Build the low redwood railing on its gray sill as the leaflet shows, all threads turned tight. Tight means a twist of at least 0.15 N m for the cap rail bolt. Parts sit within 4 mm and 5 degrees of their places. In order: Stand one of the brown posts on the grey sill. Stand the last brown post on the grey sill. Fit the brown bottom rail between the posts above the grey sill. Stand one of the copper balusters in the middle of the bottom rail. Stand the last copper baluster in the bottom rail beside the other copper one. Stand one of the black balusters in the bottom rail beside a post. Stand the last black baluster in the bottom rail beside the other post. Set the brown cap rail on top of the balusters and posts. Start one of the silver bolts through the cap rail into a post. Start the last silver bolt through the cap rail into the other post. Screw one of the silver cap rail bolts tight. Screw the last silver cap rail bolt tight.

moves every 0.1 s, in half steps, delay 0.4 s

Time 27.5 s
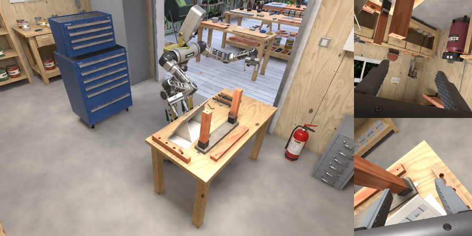C537 R509715542551573454417525450070e531702612 L653684654471541413595501469076e625694748

R473604495492490517500e496500496
R477608494490492517500e498500498
R478610496490494517500e493500495
R478610496490494519500e489500491
R480602496492494517500e485502489
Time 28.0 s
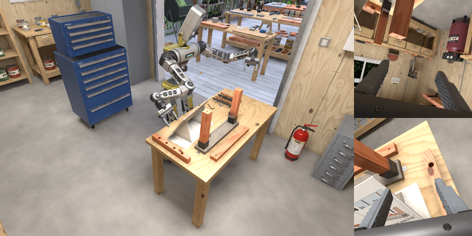C537 R497738540555576465428521433070e525696602 L653684654471541413595501469076e625694748

R481588496493494515500e481504488
R486568497495496513500e483506492
R490546499497498508500
R494524501496498504500
R498508500498500502500
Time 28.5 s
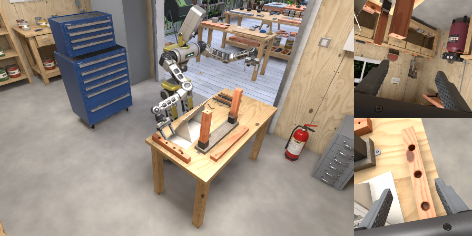C537 R492767539546580461431505428070e521697599 L653684654471541413595501469076e625694748

hold
hold
R500500498
R504506496
R509516493
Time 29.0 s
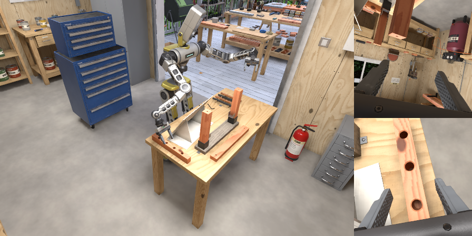C537 R490773539543581460432500427070e520699600 L653684654471541413595501469076e625694748

R517530488
R520540482
R524544480
R524544480
R522540480
R517534484
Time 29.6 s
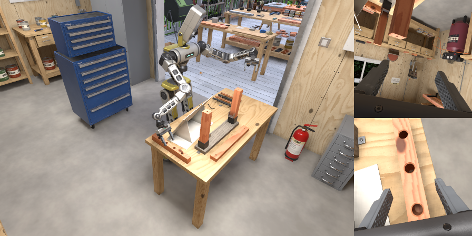C537 R493778537543581460432500427070e518701600 L653684654471541413595501469076e625694748

R511522489
R507514493500500500460
R506508495500500500460
R504504498500500500460
R500502500500500500462
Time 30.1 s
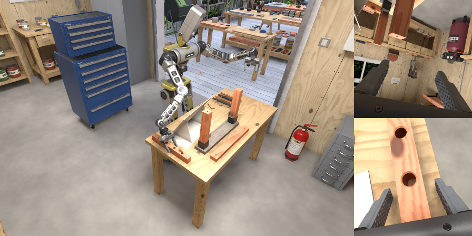C537 R499789531543581460432500427070e513705600 L653684654471541413595501469076e625694748

hold
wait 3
R500492500 L500488498500500500524
R500480500 L500472498
R498462498500500502500 L500450500
R496446500500500504500 L500436502
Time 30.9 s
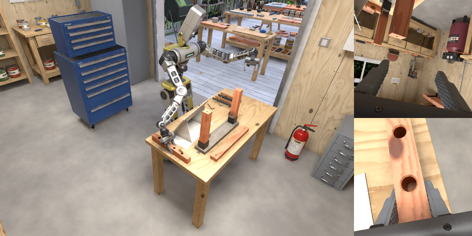C537 R500790531543581460432500427038e513706600 L653684654471541413595501469076e625694748

R488430503505504512500 L500428502
R478420506510506523500e550448501 L500430502
R465412507514508537500e553444507 L500444502
R453408511517510547500e550450513 L500464500
R443404512519514554500 L500484500
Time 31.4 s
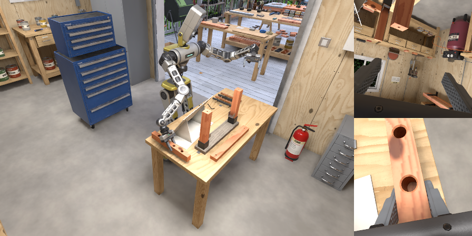C537 R499781531541582461431499427038e520700600 L653672654471541413595501469100e628687745

R439400514522514558500 L500496500
R437396514522514560500
R437394514522514562500
R437394516522516562500
R441392516522514560500
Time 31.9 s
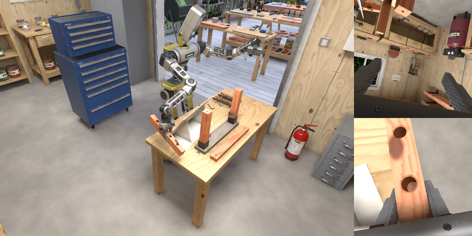C537 R487757534501596473428482433038e532687604 L653661654471541413595501469100e629683742

R441390516522514560500
R443390516522514560500
R454390519520516560500
R468390521516516561500
R490392525512518563500
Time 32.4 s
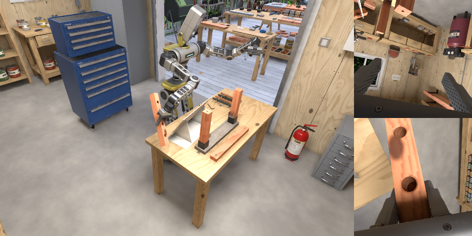C537 R471728538446584496437456436038e533686604 L653661654471541413595501469100e629683742

R513394529506520564500
R538398534502522564500
R554400539498522566500
R562400540496522567500
R564400540496522565500
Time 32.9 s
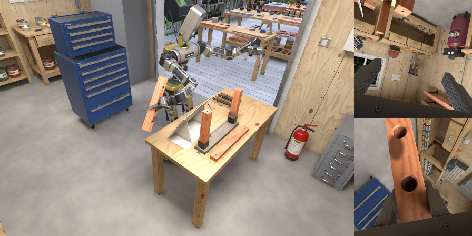C537 R463698544410539518458435436038e529691603 L653661654471541413595501469100e629683742

R564400540496524565500
R568400540496524567500
R570402539496522567500
R572404539496522567500
R574404539496524565500
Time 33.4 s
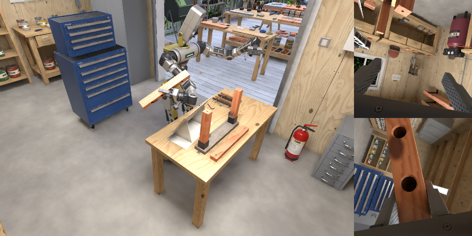C537 R479671554409482538493417444038e526697604 L653661654471541413595501469100e629683742

R574404537496524565500
R576406537496524567500
R576408537496524567500
R578410537496524565500
R578416537496524565500
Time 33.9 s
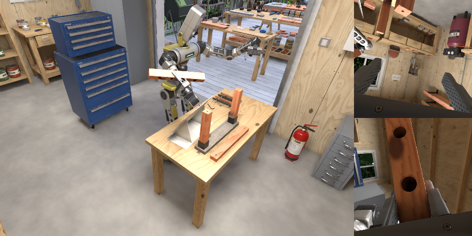C537 R499645565446437556533423445038e519702602 L653661654471541413595501469100e629683742

R580438532492522563500
R579462528488522559500
R581498524481520554500
R581532522473516551500
R582562516469514549500
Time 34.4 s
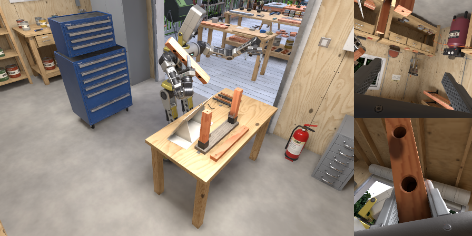C537 R521622575506425565562451438038e507705597 L653661654471541413595501469100e629683742

R582580512464512548500
R580588512462510546500
R578590512462510546500
R577592510462510548500
R577592508462510548500
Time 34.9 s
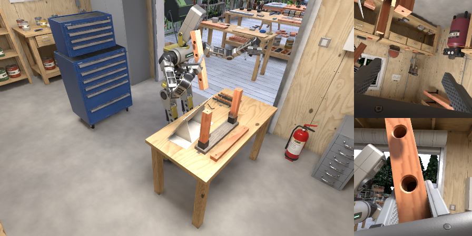C537 R544630581549456575571470437038e496700590 L653661654471541413595501469100e629683742

R575592507462510548500
R575590507462510546500
R573588505462512546500
R573590505462512546500
R571588505462510546500
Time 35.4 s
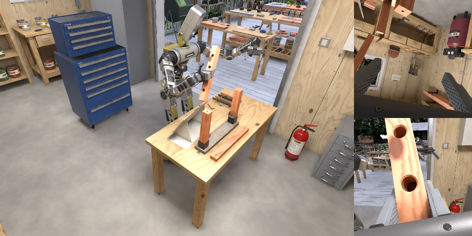C537 R566656584563511577577482439038e496693586 L653661654471541413595501469100e629683742

R569584503462510546500
R562574502466510542500
R553562503471508535500
R536542502480504524500
R524524502487504515500
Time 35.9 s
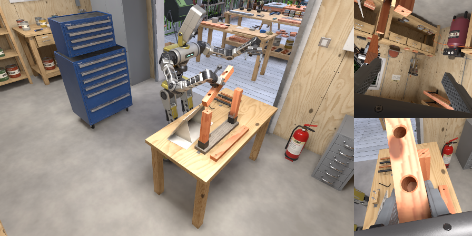C537 R585681585553563557576495436038e506684586 L653661654471541413595501469100e629683742

R512510501
hold
hold
hold
hold
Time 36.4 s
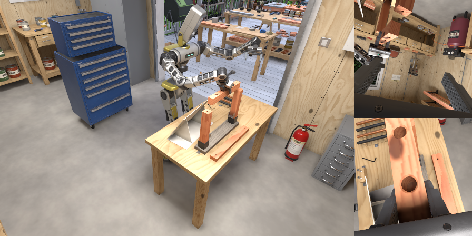C537 R596695585536585539573500432038e516679589 L653661654471541413595501469100e629683742

R500498502
hold
R500498502
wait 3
R498504500
R498510500e500510502
R500516500498500500500e502514504
R500520500
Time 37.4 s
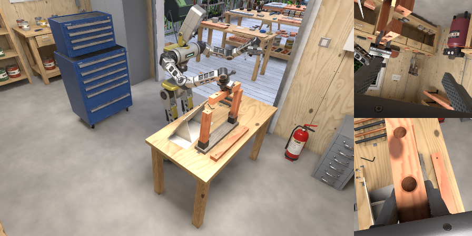C537 R596695585537584539573500432038e516679589 L653661654471541413595501469100e629683742

R500522500
R498522500
R500518502
R504512504
R505510506
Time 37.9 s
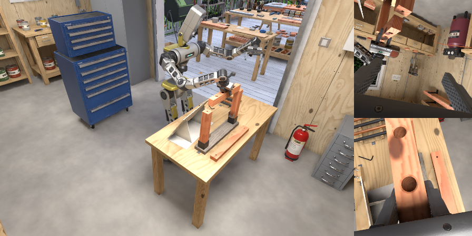C537 R596700585537584539573500432038e515683590 L653661654471541413595501469100e629683742

R505510506502500500500
R502512502504500498500
R500516500506500495500
R498524498504500496500
R498532498504500496500
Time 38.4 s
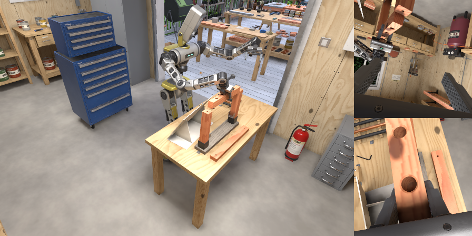C537 R597704586537584539573500432038e515685590 L653661654471541413595501469100e629683742

R498542498
R498556498
R498570498
R498580498
R498586498
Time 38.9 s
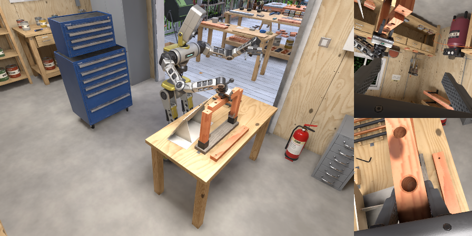C537 R597712586540581543573500432038e512690591 L653661654471541413595501469100e629683742

R500590500
R500590500
R500586500
R500566498
R500542500
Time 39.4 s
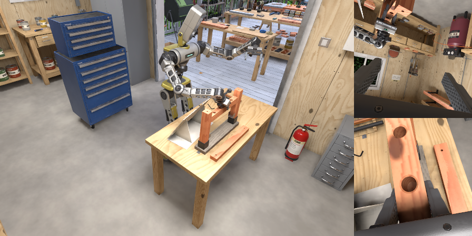C537 R596734586540581543573500432038e510698594 L653661654471541413595501469100e629683742

R500518500
hold
hold
hold
R500502500
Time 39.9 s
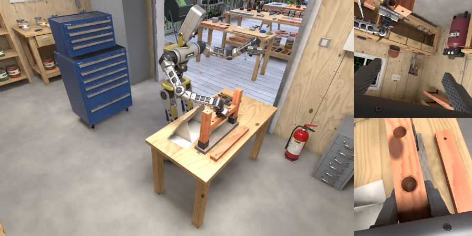C537 R596750586540581543573500432038e511702597 L653661654471541413595501469100e629683742

R500506498
R500512498
R500518500
R498526500498498502500
R498530500
R500534498500500500500
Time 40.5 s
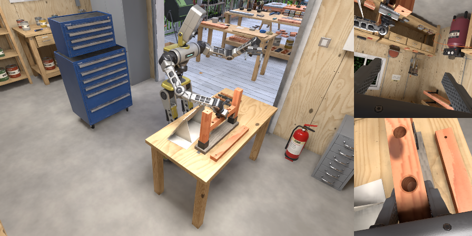C537 R596752586540581543573500432038e512702597 L653661654471541413595501469100e629683742

R500536500
R500526500
R500516500
R500508500
hold
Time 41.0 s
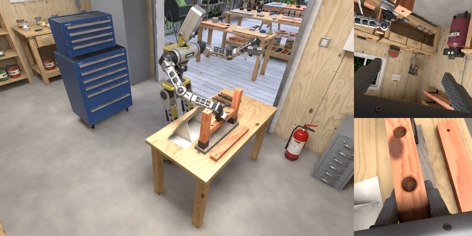C537 R596761586539581543574500432038e514704600 L653661654471541413595501469100e629683742

hold
R500502498500500500524
hold
hold
hold
hold
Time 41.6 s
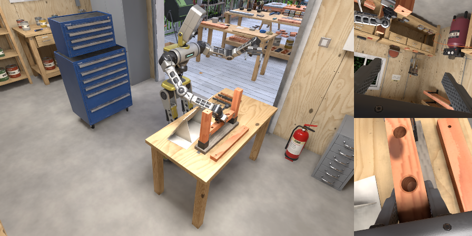C537 R596763586539581543574500432038e515704600 L653661654471541413595501469100e629683742

hold
R500490502 L497510506498498500460
R500480500 L493524513496496502460
R498466500e487502495 L488542523494492505460
R500450500 L483558532492490505477
R496440498500502500500 L478572540490488505500
R493430495 L476578545491486507500
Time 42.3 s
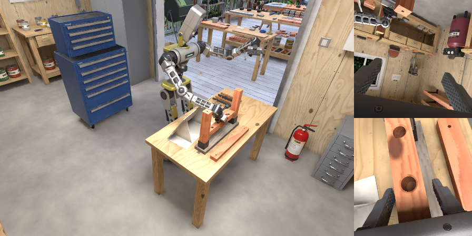C537 R596762586539581543574500432062e515704600 L653663655472540413595501470070e628685745

R487428491502504498500 L475576549493486507500
R483426486502508496500 L475574551497486506500e437532577
R472422479504512496500 L473576557503484506500e429548559
R465414473506516495500 L473580569509480505500e417550556
R459410468505520493500 L473580577511478507500
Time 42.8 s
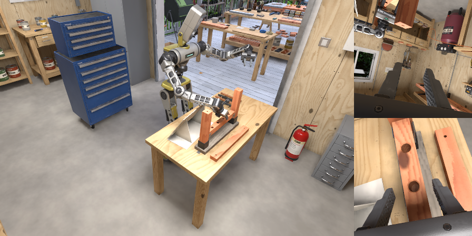C537 R595746585540581542573500431062e509702595 L648680665481532407598504481037e616696768

R456406466505520493500 L474578579513478507500
R454408466505520493500 L474578579515480507500
R456408466505520491500 L474578581517480506500
R456408464505520493500e464478485 L474580581517478506500
R456406464505520493500 L476582579515476507500
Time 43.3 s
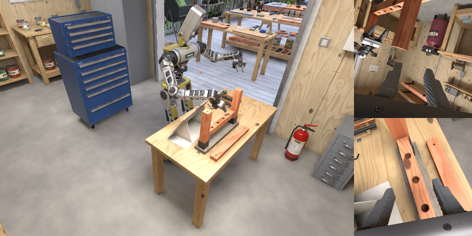C537 R586723578550578538561499421062e496698589 L640700683496535406600509499037e593707784

R459414468505518493500 L481588574517476504500
R463424471505516493500 L487592570519474504500
R472442479504512496500 L492594565519472504500
R482460484502508498500 L496598561519472504500
R491478491502504498500 L498600560519470504500
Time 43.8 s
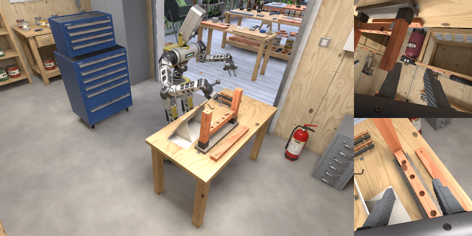C537 R574698568562572531545499411062e485691585 L634722704514548413597512522037e566711792

L498600560519470504500
L498600560520470504500
L498600560520470504500
L498594559519472504500
R500500500 L497582551517476504500
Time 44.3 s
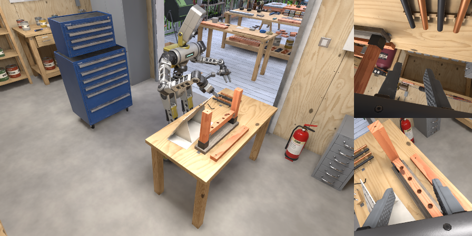C537 R568686564567569527537500407062e482688583 L632748722533562429587509549037e547711791

L498562538512482503500
L499542526508488501500
L500524516504492502500
hold
L500502502
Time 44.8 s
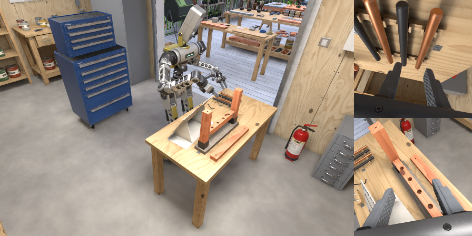C537 R568686564567569527538500407062e482688583 L631772737546574450572502570037e539715786

L500500500502500500500
hold
hold
hold
L506508495
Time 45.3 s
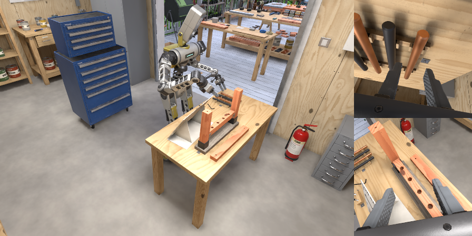C537 R568686564567569527538500407062e482688583 L631777740548575455568501573037e538716784

L513518489
L520530482
L526540477
L526542475
L524538478
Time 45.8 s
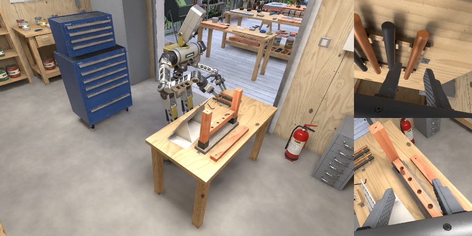C537 R568686564567569527538500407062e482688583 L632778739548575455568500573037e540718783

L519526484
L511516491500498500463
L506510495
hold
hold
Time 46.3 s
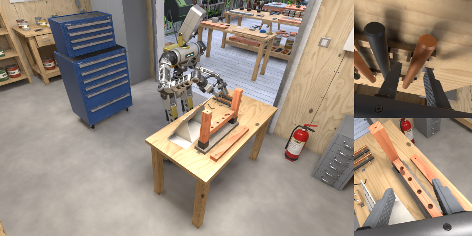C537 R568686564567569527538500407062e482688583 L639788733548575455568500573037e548724778

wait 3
L500496500
L500484500
L500466500
L500452500
L500434500e489490511
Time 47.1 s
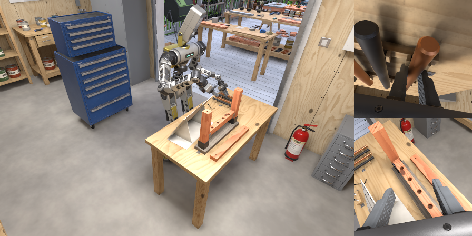C537 R568686564567569527538500407062e482688583 L640790732548575455568500574018e548725777

L500420500e489488513
L500410500
L500406500
L500414498
L500428498
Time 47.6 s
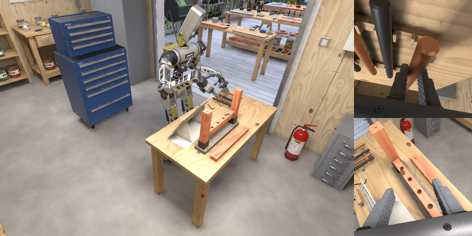C537 R568686564567569527538500407062e482688583 L640777732548575456568500574018e546722780

L502446500
L500466500
L500484500
hold
hold
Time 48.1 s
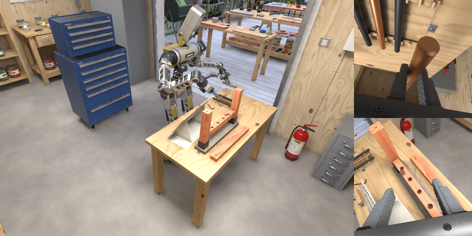C537 R568686564567569527538500407062e482688583 L640754732548575456568500574018e547718785

hold
B497500503
B489500511
B477500523
B465499535
R498496504 B454498544
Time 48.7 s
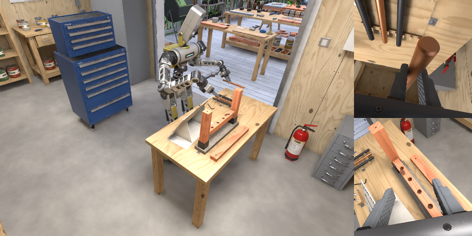C537 R568686564567569527538500407062e482688583 L640751732548575456568500574018e547718786

R500498502 L498498502 B446497552
B441497559
R500500502 L498500502 B438496563
B436496564
B437496562
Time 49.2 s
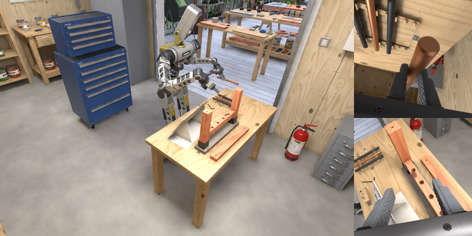C537 R572686583563569535548501413062e484688593 L622751758553576462558500581018e519718803

B441497559
B447497553
B456498545
B465499535
R502502496 L502500498 B476500524
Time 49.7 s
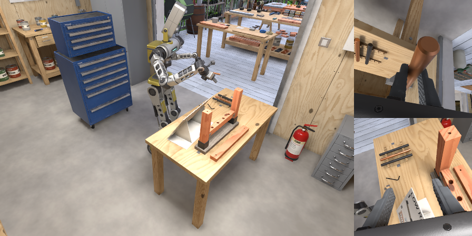C537 R570686621553569549568500426062e483688610 L578751804561575475538500593018e468718822

L504500498 B488500512
R500502496 B494500499
B488500486
B474500473
L496498498 B460501461
